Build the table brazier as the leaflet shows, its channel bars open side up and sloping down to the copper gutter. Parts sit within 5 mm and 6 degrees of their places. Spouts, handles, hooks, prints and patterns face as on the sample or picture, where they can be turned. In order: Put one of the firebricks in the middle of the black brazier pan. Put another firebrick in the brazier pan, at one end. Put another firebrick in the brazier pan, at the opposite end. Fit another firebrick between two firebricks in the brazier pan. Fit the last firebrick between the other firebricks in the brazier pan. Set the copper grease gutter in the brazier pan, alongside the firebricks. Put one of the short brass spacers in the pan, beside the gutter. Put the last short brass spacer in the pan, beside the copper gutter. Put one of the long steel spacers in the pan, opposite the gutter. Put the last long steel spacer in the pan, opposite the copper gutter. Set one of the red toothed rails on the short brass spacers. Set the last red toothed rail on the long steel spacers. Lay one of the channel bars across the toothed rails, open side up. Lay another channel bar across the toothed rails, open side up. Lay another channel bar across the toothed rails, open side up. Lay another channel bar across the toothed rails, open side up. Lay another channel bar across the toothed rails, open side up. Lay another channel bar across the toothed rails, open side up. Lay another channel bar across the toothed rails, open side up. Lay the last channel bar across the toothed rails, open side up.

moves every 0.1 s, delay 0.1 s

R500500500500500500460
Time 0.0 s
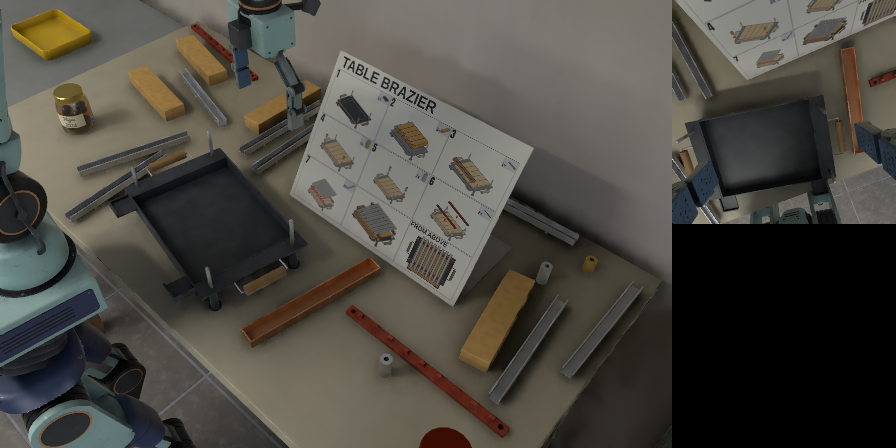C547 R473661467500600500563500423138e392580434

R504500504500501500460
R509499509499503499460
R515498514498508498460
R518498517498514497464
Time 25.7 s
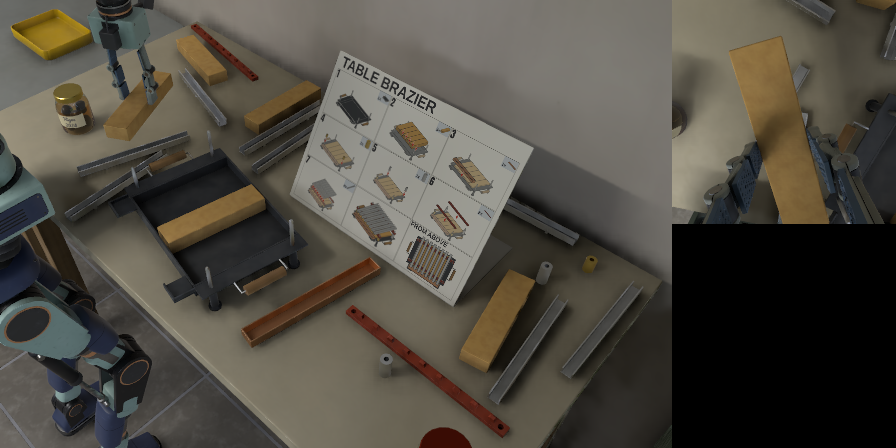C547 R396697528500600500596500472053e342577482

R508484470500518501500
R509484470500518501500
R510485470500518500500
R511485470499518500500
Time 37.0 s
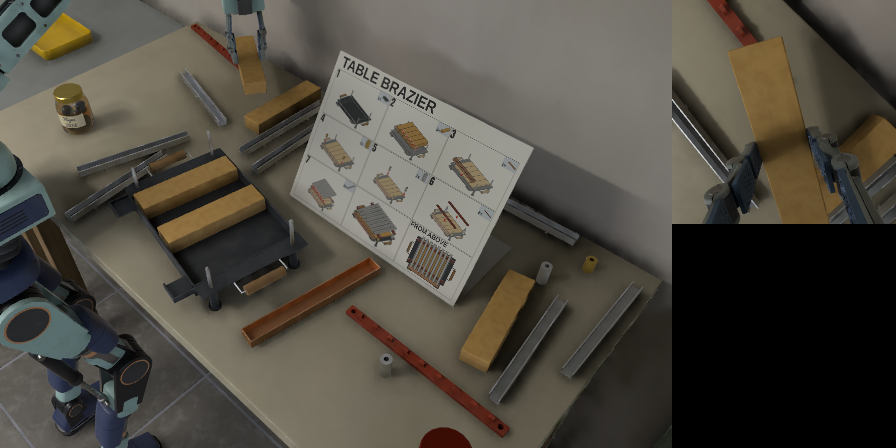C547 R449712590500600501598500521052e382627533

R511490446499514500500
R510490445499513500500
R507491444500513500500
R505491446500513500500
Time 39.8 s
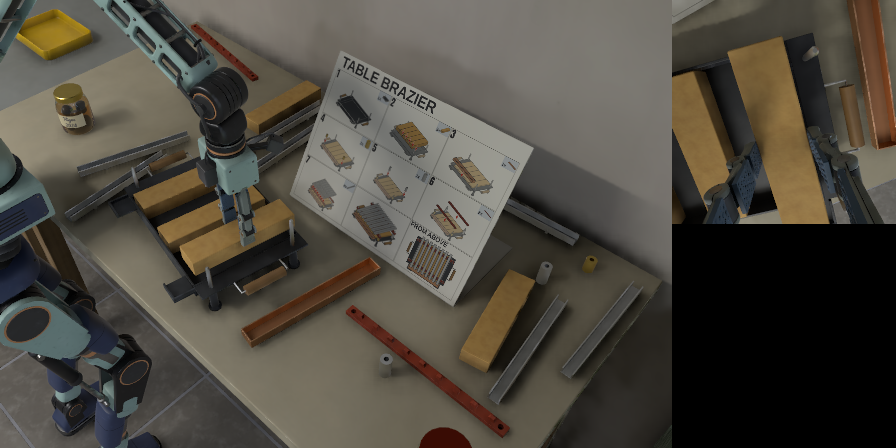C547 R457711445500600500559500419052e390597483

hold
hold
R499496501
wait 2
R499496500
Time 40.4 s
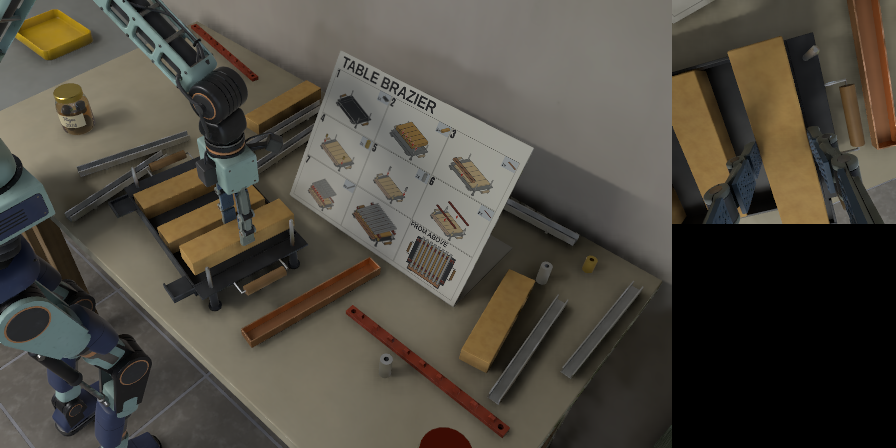C547 R457711445500600500559500419052e390597483

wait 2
R499498500
R498500500
R498501501
R498501501
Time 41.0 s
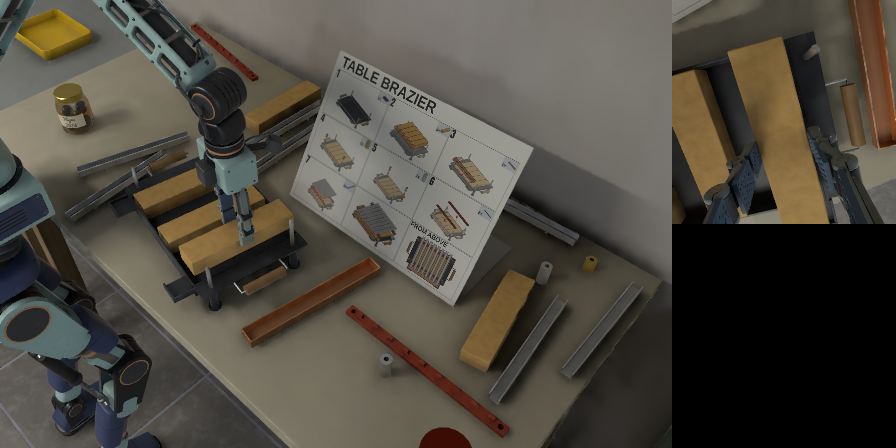C547 R456711445500600500559500419052e390597483

R498502500
R498502500
R499501500
R500501501
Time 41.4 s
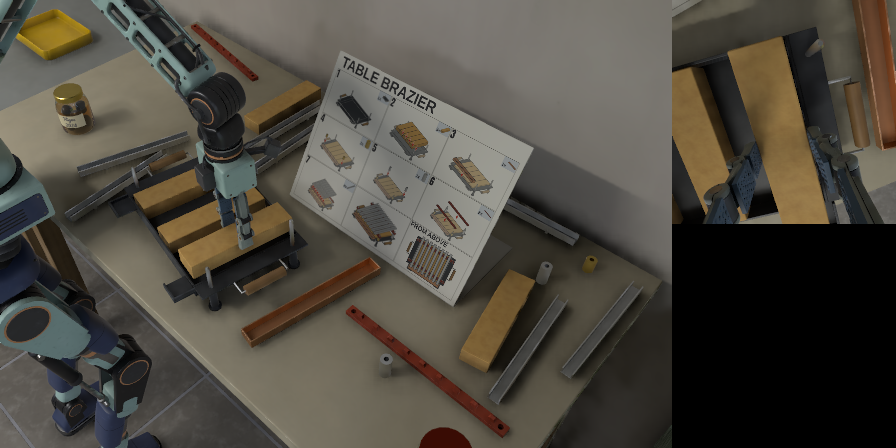C547 R456713445500600500559500419052e391597483

R500502501
R500502500
R500501500
R500501500
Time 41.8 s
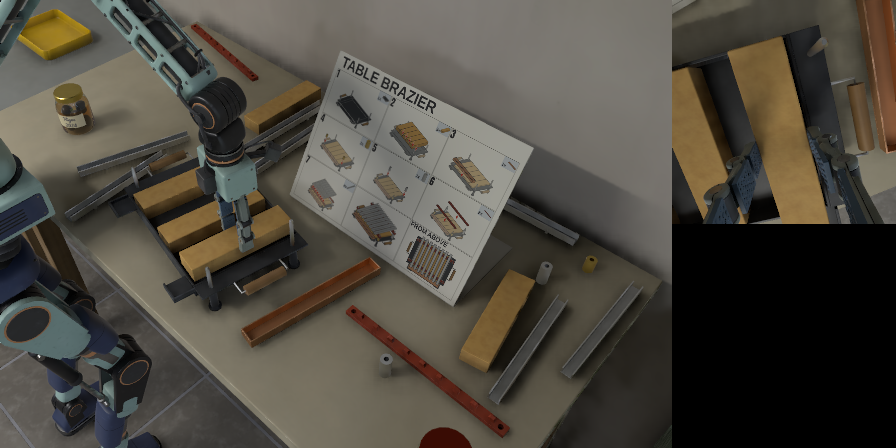C547 R456716445500600500559500419052e392598483

R499502499
R499502499
R500501499
R500501499
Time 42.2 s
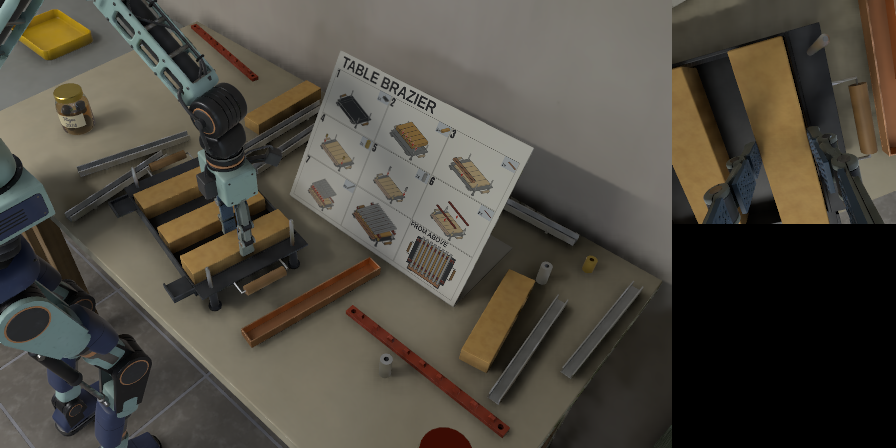C547 R456718445500600500559500419052e393599482

R500501499
R500501499
R500502500
R500502500
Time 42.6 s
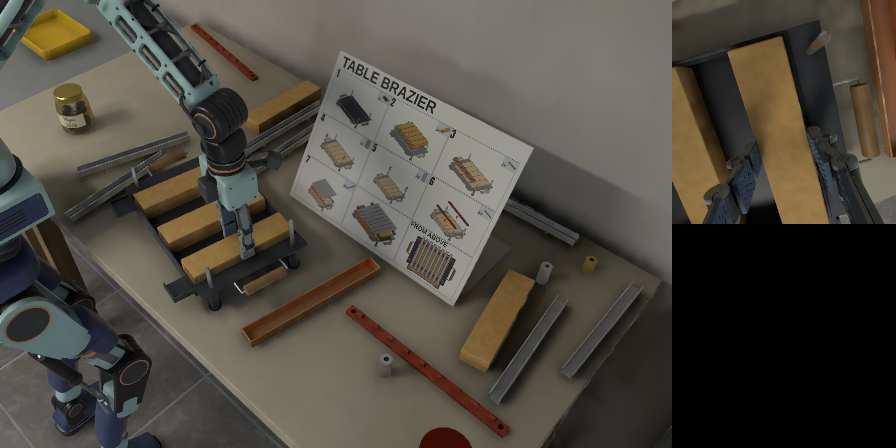C547 R456720445500600500559500419052e394600482

R500501500
hold
hold
hold
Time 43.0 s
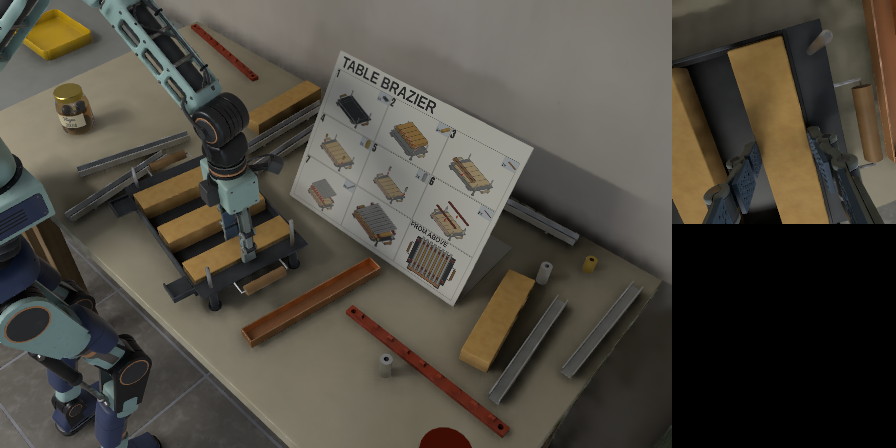C547 R456722444500600500559500419053e395601482

R499499500500501499510
R499499500500501499507
R499499501500500500500
Re501502504
hold
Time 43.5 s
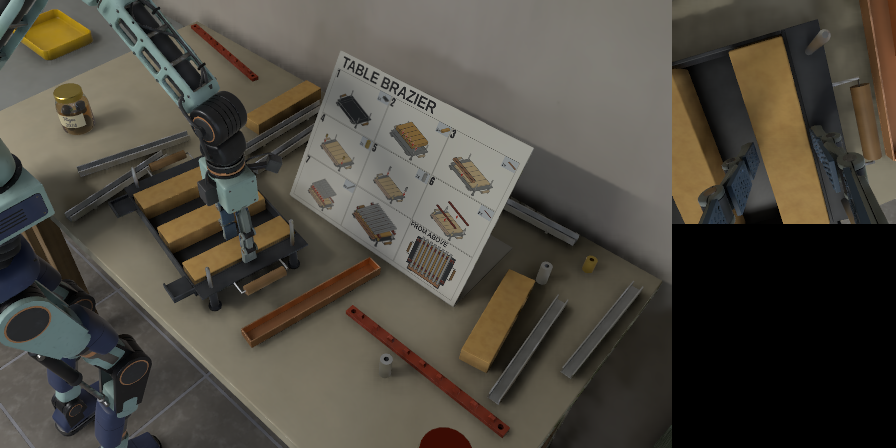C547 R456721444501600500558500419060e394600482

hold
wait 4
R500500499
hold
hold
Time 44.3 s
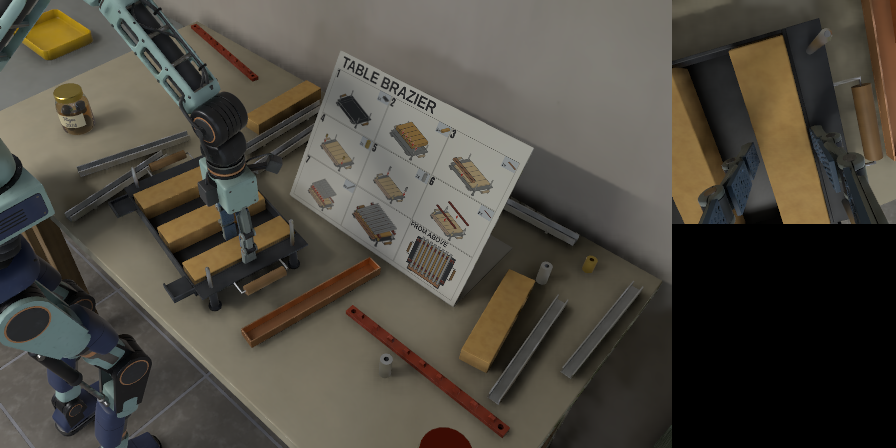C547 R456722444500600500558500419060e395601483

hold
R500493501
R500487505500500500518
R501485516
R502488529
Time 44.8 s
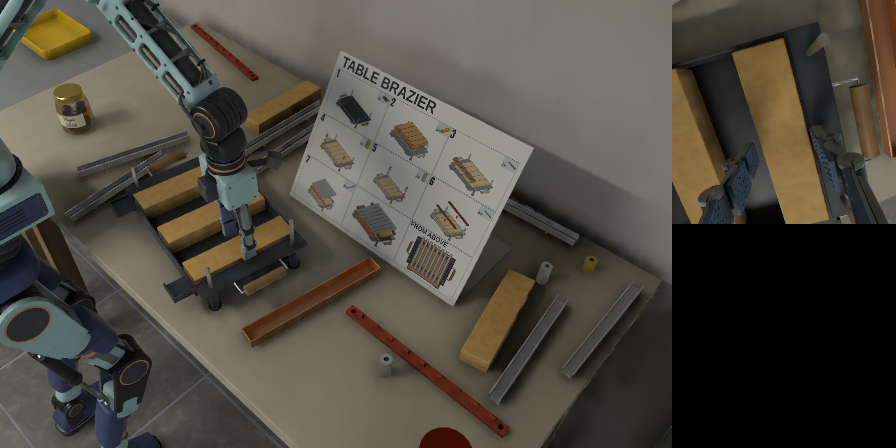C547 R456719445500600500558500419062e393599483

R503493542500499500500
R503498549500498500500
R503500552500497500500
R503501551500497500500
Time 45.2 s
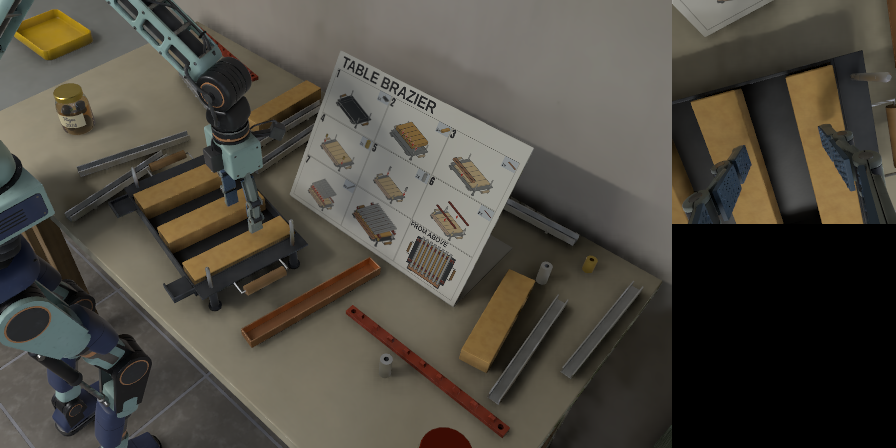C547 R457715462500600500560499420078e389598490

R503502552501497500500e494505523
R503502552501497501500
R503502552500498501500
R503502552500498500500
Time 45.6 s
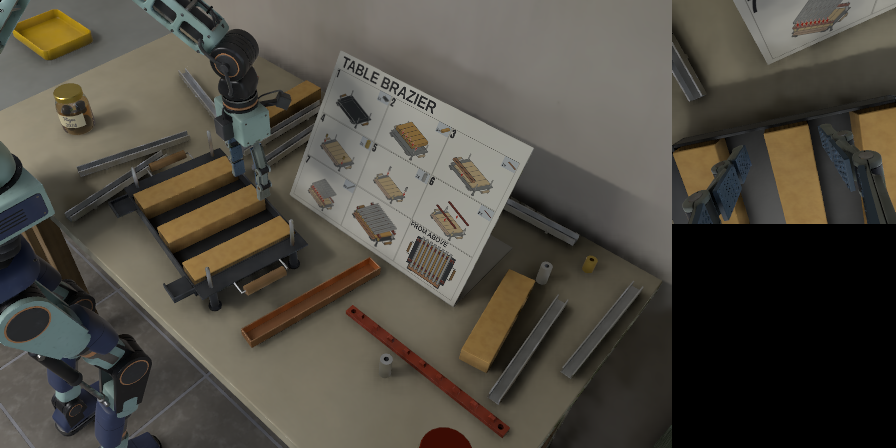C547 R459716484500600500563500422078e386599500

R502502551500497500500
R503501552501497500500
R503502551501497499500
R503502551
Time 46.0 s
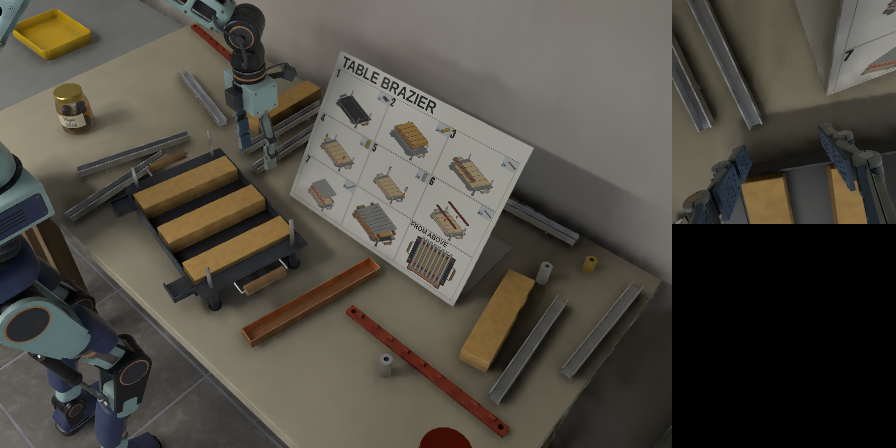C547 R460717507500600499566500425078e384603509

R503501552500497500500
R503502551500497500500
R503502551501497500500e500518521
R503502553501497500500
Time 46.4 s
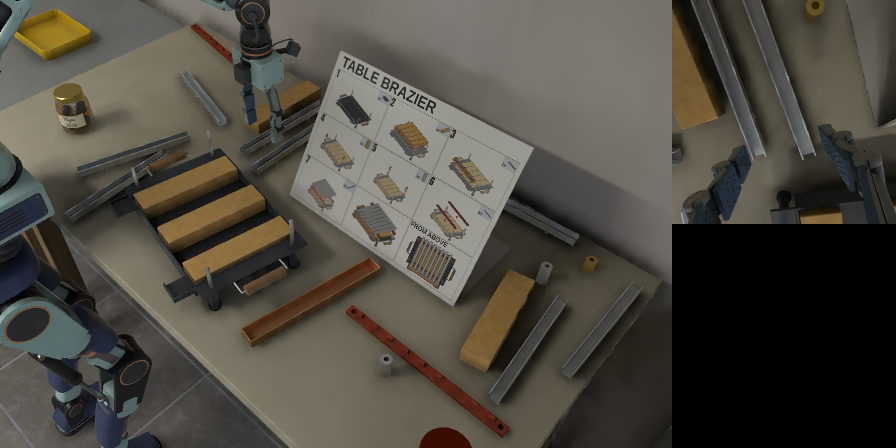C547 R462718530500600499569499428078e384609517

R503502552
R503503551501498500500
R503505547501498500500
R503508542501498499500
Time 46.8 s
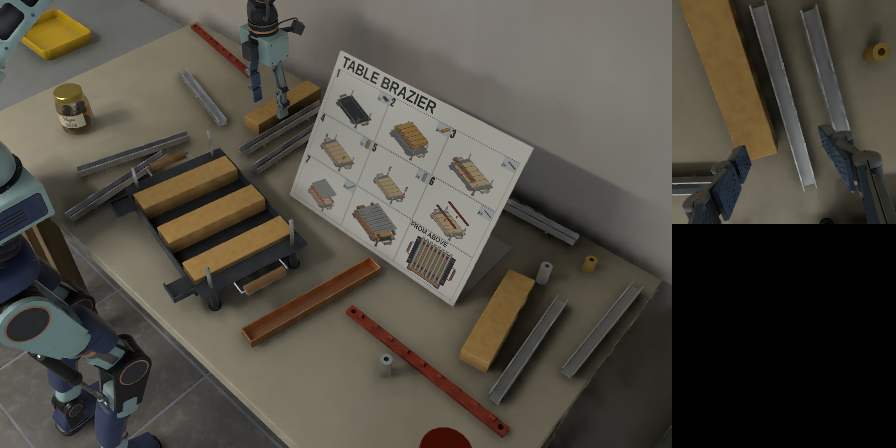C547 R463718552500600499571500430078e385619526

R502511528
R501511515
R501507505
hold
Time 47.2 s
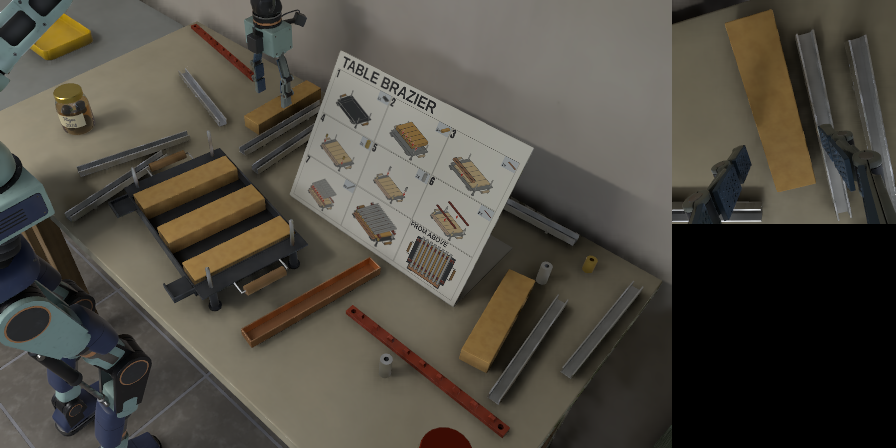C547 R464723566500600500573500431078e388628530

hold
hold
R505502506
R510505512
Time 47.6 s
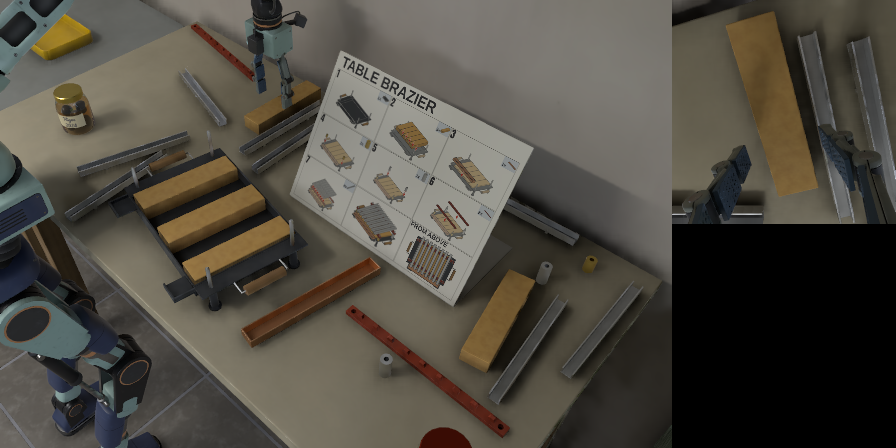C547 R464723566500600500573500431078e388628530

R512510514
R511513512
R507513508
R503511503
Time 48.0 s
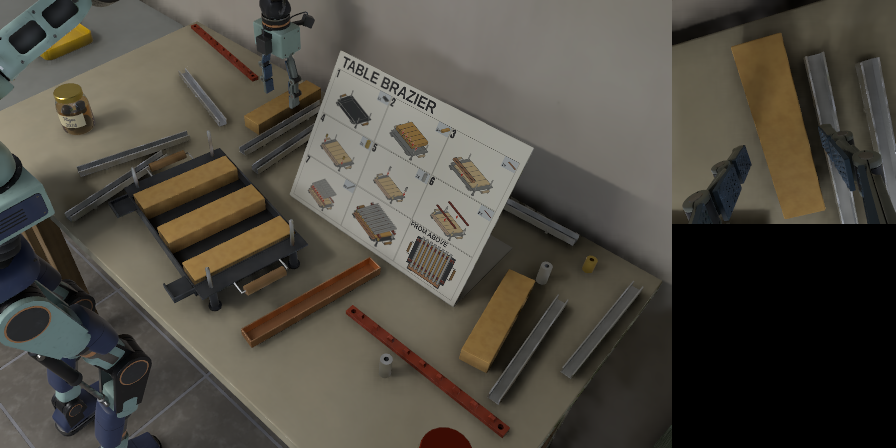C547 R469727571500600500573500431078e393638530

R500506500500501500500
R500502500
hold
R500500500500499500464
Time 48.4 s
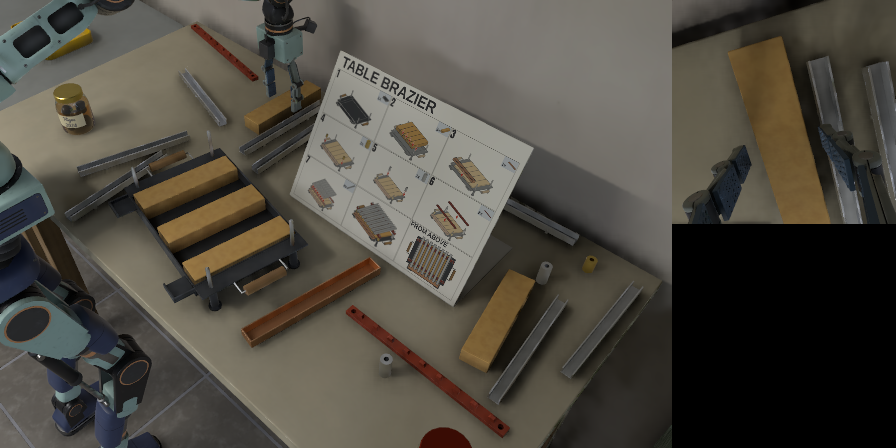C547 R470730572500600500572500431078e394641530

hold
hold
hold
hold
